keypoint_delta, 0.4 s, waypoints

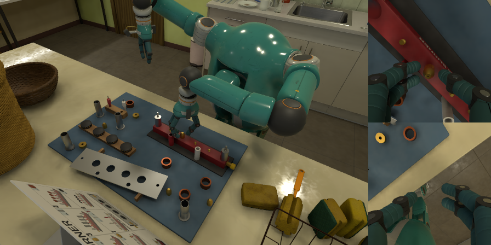R -151 471 941, 0 100 0, -38 0 92, 34, tips 0 -27 146, 12 25 147, -12 25 147. L 11 611 617, -8 100 -1, 98 8 18, 25, tips 0 21 146, 12 -21 147, -12 -22 147. Base. Camera 683, 2 67 74, 100 -2 0

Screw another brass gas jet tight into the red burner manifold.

R500500500502500496499500504t500500500i500500500m500500500 L493461476498499506510501493t500500500i500499500m500500500 B500500500
